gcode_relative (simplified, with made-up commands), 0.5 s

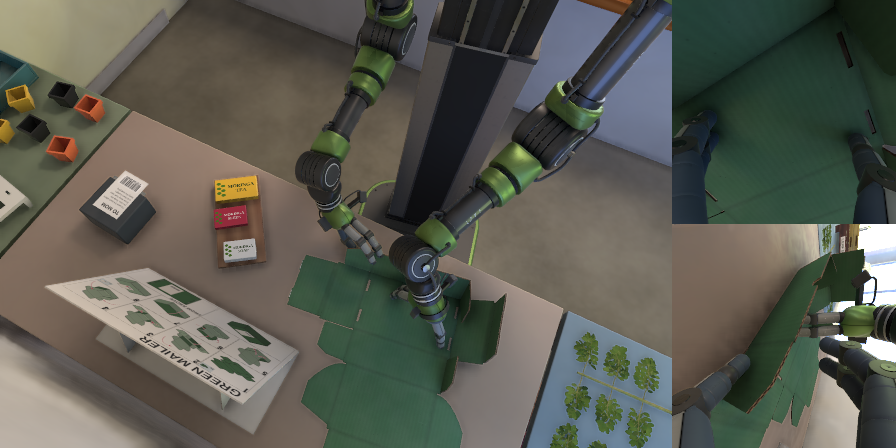R 404 -125 929, 44 76 -48, 25 41 88, 70, tips 0 -44 146, 12 43 146, -12 43 147. L 495 28 876, 0 0 -100, 58 82 0, 126, tips 0 75 145, 12 -75 147, -12 -74 146. Base. Camera 820 -75 1936, -42 -13 -90, -30 95 1

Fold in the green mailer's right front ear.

T1 G91 G1 X50.9 Y4.3 Z6.3 A0.1 B-0.3 C8.8 S70.2
T2 G91 G1 X0.0 Y0.0 Z0.0 A0.0 B0.0 C0.0 S117.7
T2 M100 (index) 0.0 0.9 0.1
